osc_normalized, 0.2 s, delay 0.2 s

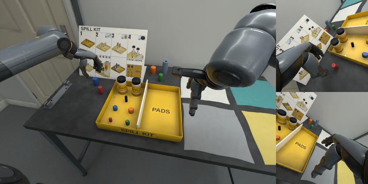R 465 -56 214, 0 0 -100, 100 1 0, 96, tips 17 -13 122, 29 106 123, 6 107 125, -18 107 121. L 575 395 147, 0 -1 -100, -91 42 -1, 47, tips 17 -15 123, 26 -78 125, 6 -78 124, -15 -79 121. Base. Head 17 43. Camera 129 24 520, 69 22 -69, 30 -95 0

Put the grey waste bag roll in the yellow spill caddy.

[0.003, 0.013, 0.002, -0.001, 0.001, 0.008, -1.00, 0.000, 0.000, 0.000, 0.000, 0.000, 0.000, 0.000, 0.000, 0.000, 0.000, 0.000, 0.000, 0.010, -0.067, -0.001, 0.001, 0.000, -0.024, 0.02, 0.000, 0.000, 0.000, 0.000, 0.000, 0.000, 0.000, 0.000, 0.000, 0.000, 0.000, 0.000, 0.036, 0.000, 0.037, 0.000, 0.000]
